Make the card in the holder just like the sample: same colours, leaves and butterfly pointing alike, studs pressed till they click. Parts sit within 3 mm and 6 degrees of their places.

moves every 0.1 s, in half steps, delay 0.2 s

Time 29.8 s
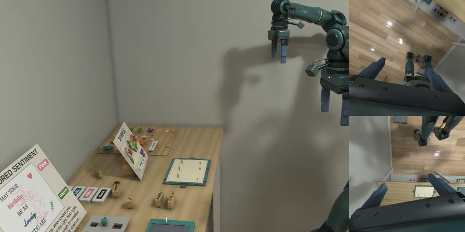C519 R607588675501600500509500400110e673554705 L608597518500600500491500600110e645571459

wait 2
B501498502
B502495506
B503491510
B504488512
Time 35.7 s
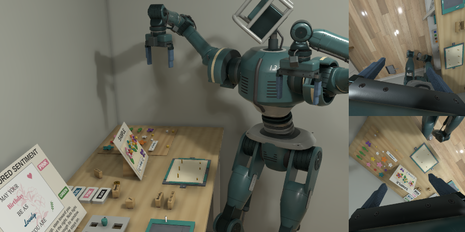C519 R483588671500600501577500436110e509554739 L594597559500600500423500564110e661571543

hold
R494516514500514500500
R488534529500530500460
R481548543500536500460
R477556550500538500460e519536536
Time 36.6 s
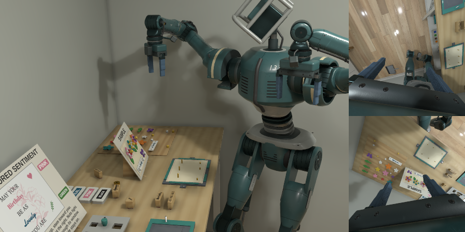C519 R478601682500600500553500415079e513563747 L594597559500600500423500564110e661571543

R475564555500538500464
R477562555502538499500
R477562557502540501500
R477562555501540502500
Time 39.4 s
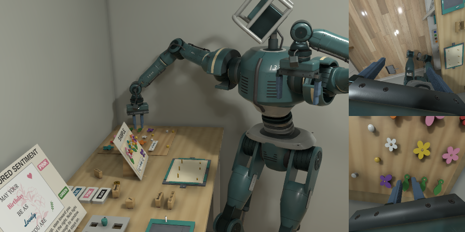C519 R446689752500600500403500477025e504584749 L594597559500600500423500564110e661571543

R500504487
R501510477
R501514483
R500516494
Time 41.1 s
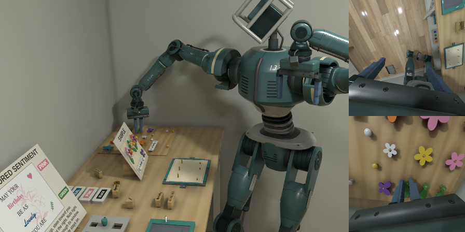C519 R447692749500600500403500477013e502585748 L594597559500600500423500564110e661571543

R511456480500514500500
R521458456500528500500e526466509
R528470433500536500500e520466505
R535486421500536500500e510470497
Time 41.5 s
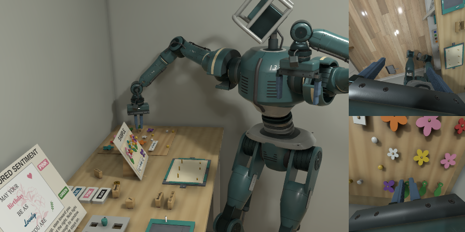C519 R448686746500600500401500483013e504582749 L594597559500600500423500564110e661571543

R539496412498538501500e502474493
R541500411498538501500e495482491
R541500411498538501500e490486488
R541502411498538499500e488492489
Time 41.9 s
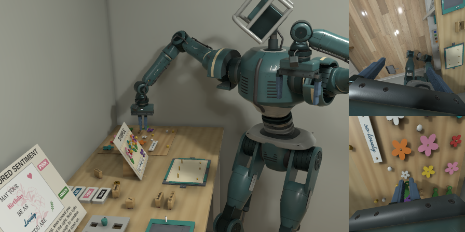C519 R456683729500600500401499510013e507575749 L594597559500600500423500564110e661571543

R539502412498538499500e486500489
R539502412500538500500e483508491
R539502412500538500500
R538502410498538501500
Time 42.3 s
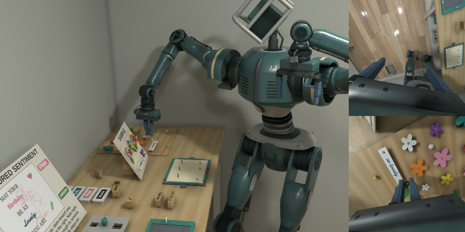C519 R465683711500600500407500537013e505573746 L594597559500600500423500564110e661571543

R538502410499538498500
R536500410499538498500
R534500409500538500500
R534502409498538501500
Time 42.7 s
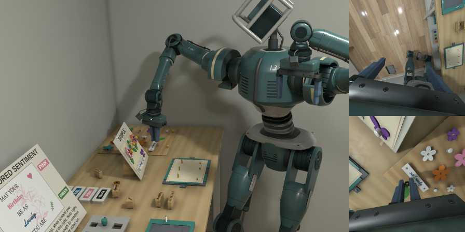C519 R472683694500600500419500558013e500577744 L594597559500600500423500564110e661571543

R533502407498538501500
R531502407500538500500
R531502407500538500500
R529502408500538500500
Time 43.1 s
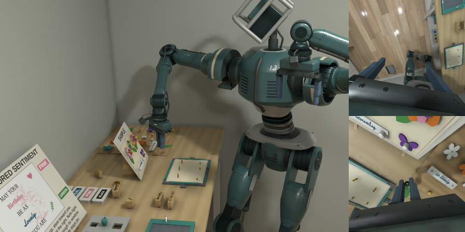C519 R481683672500600500441500580013e492589739 L594597559500600500423500564110e661571543

R529500406500538500500
R529502406500538500500
R529502406500538500500e472572419
R529502408500538500500e477562413
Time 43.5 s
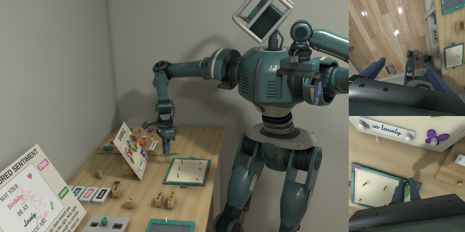C519 R486683655500600500462500592013e483606728 L594597559500600500423500564110e661571543

R528502410501538502500
R527504413501538502500
R523508422498536501500
R519512436498534501500
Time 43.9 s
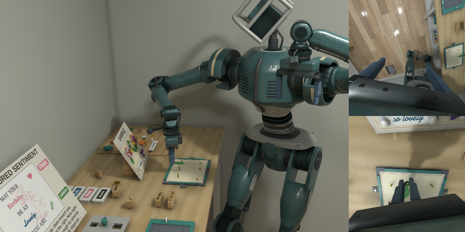C519 R493683633500600501493499600013e478620710 L594597559500600500423500564110e661571543

R513520459500526500500
R508524477500518500500
R504518493
R501506498
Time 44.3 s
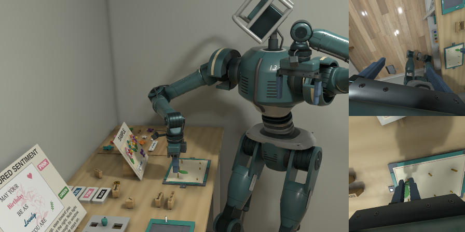C519 R497686621500600500515500599013e479629695 L594597559500600500423500564110e661571543

hold
hold
R500498506
R501498510
R502502508
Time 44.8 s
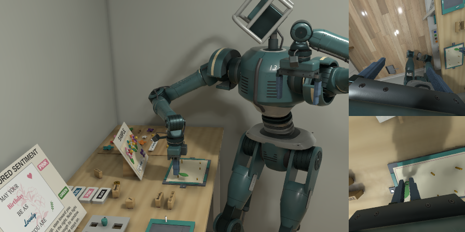C519 R497687621500600500517500599013e479630694 L594597559500600500423500564110e661571543

R501508502
R500514500
R500518500
R501518502
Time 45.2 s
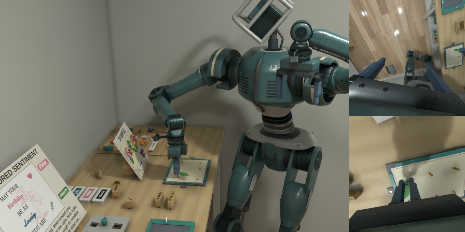C519 R497688622500600500517500599013e479630696 L594597559500600500423500564110e661571543

R501518502
R500514500
R500508500500500500510
R500502500500500500508
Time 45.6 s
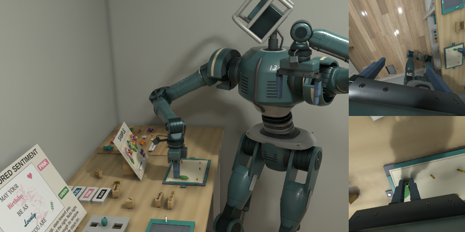C519 R497691622500600500517500599013e480631696 L594597559500600500423500564110e661571543

hold
R500500500
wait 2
R500484500
R499466502500502500540
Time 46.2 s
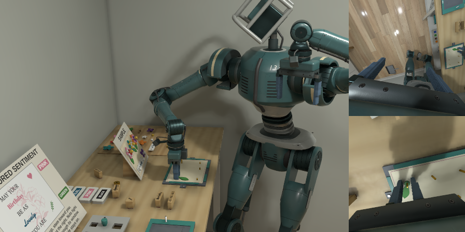C519 R497693622500600500517500599021e480632696 L594597559500600500423500564110e661571543

R495450520500506500500
R493448546500510500500
R485462575500514500500
R480482595500516500500
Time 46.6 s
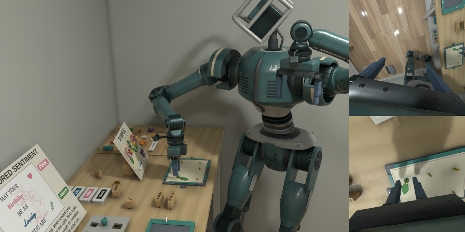C519 R497688623500600500518500598031e479629698 L594597559500600500423500564110e661571543

R479494604500516500500
R477498605500514500500
R474498604500514500500
R470498605500514500500
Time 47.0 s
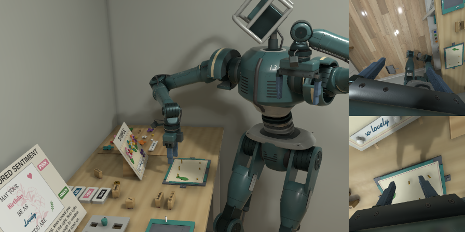C519 R493681643500600500529500596061e480617717 L594597559500600500423500564110e661571543

R463498602500516500500
R457498600500516500500
R449500596500514500500
R444500592500514500500e538432529
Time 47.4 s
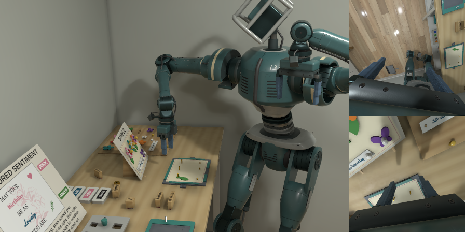C519 R486681664500600500539500592061e487597735 L594597559500600500423500564110e661571543

R436498588500516500500e534452523
R428498582500516500500
R422498575500514500500
R418498570501514502500
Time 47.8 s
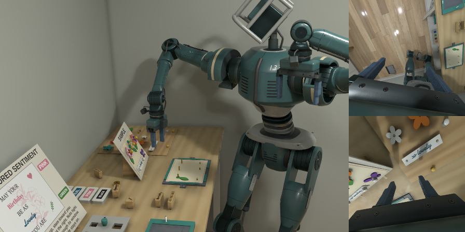C519 R474681684500600500549500587061e496581742 L594597559500600500423500564110e661571543

R415498565501514502500
R412498561502514499500
R411502559502514499500
R416504556501514502500
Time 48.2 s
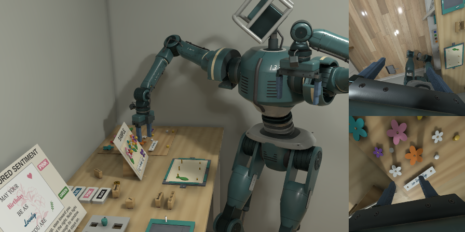C519 R457681699500600500558501581061e498579743 L594597559500600500423500564110e661571543

R427512551501516502500
R441518540501514502500
R464528525500510500500
R483532511500506500500
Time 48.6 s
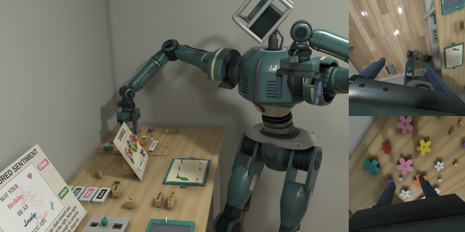C519 R439683710500600500567500574061e494585741 L594597559500600500423500564110e661571543

R495522504
hold
hold
hold
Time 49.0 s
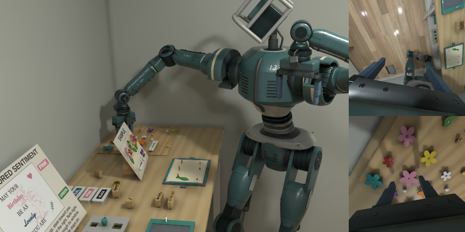C519 R434688714501600499571500571061e491590739 L594597559500600500423500564110e661571543

R502512501
R505520503
R505520503
R501514502
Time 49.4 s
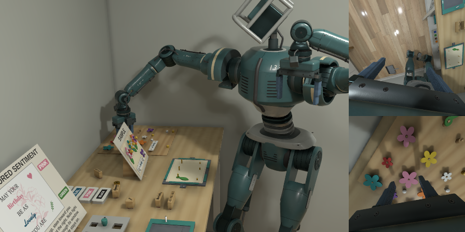C519 R435690714500600500571500571061e491590738 L594597559500600500423500564110e661571543

R500508500
hold
hold
R500500500501500502485
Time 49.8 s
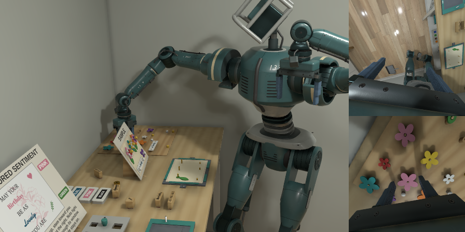C519 R435692714500600500571500571061e490591738 L594597559500600500423500564110e661571543

hold
hold
hold
hold
hold
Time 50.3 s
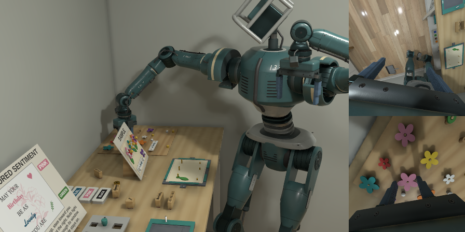C519 R435692714500600500571500571050e491591738 L594597559500600500423500564110e661571543

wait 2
R502484499
R505468496
R519454486499498498500
R540450472499494498500
R562464457500494500500e526460517
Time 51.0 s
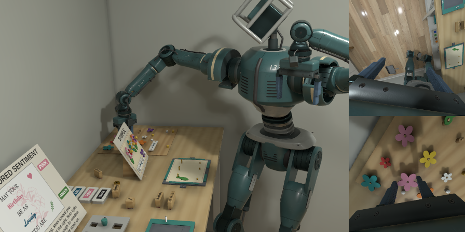C519 R435689714499600500571501571050e492589739 L594597559500600500423500564110e661571543

R580484445500494500500e523470514
R588498439499492498500
R588500439499492498500
R588502437499494498500
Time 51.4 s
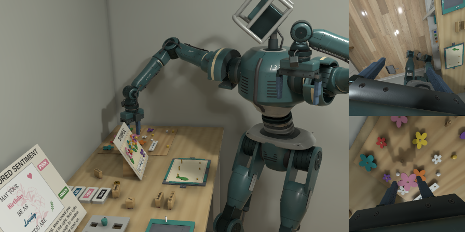C519 R447681706499600500568501574050e497581742 L594597559500600500423500564110e661571543

R585502435499494498500
R582502430499492498500
R574502424499492498500
R569502417500492500500
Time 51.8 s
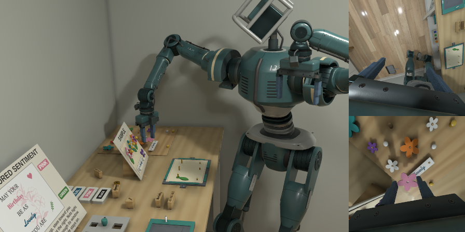C519 R466681692500600500564500577050e498578742 L594597559500600500423500564110e661571543

R564502412500492500500
R556502408499494498500
R548502402499494498500
R541502398500492500500
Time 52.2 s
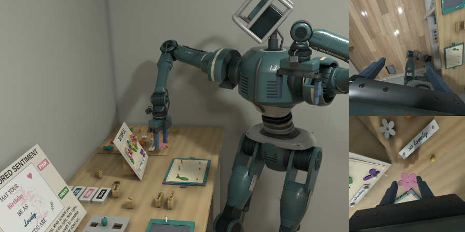C519 R481681676500600500559500581050e492586739 L594597559500600500423500564110e661571543

R535502398500492500500
R528502398500492500500e466594418
R525502395500492500500
R523502393500492500500
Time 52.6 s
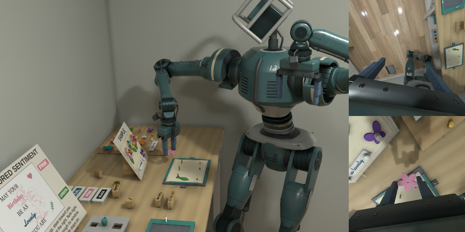C519 R491681655500600500555500584050e484607728 L594597559500600500423500564110e661571543

R523504400500492500500
R518508413500492500500
R515512429500494500500
R511520451498496501500
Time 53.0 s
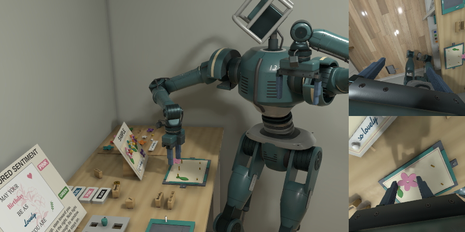C519 R496682633500600500550500587050e479624707 L594597559500600500423500564110e661571543

R506524471498496501500
R503518489
hold
hold
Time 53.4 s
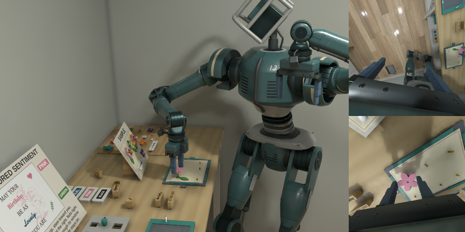C519 R498685622500600500547500588050e480631695 L594597559500600500423500564110e661571543

hold
R501506502
R499512502
R498516501
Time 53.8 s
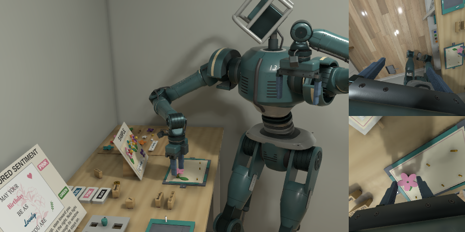C519 R498686621500600500546500589050e480631695 L594597559500600500423500564110e661571543

R498518501
R500518500
R500516500
R500512500
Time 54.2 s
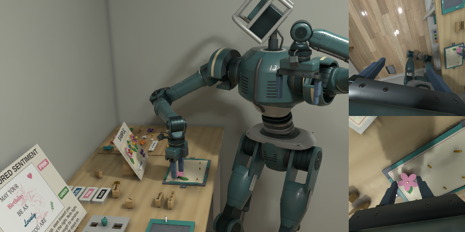C519 R498690622500600500547500589050e480632695 L594597559500600500423500564110e661571543

R500508500500500500510
R500504500500500500507
hold
hold
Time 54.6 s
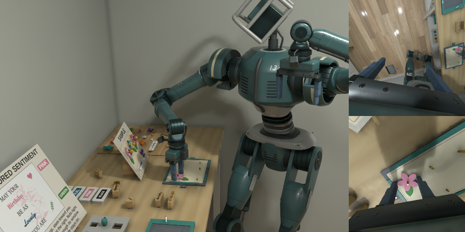C519 R498692621500600500547500589056e481633695 L594597559500600500423500564110e661571543

hold
hold
R500482500
R499466502500498500491
R494454523500490500500
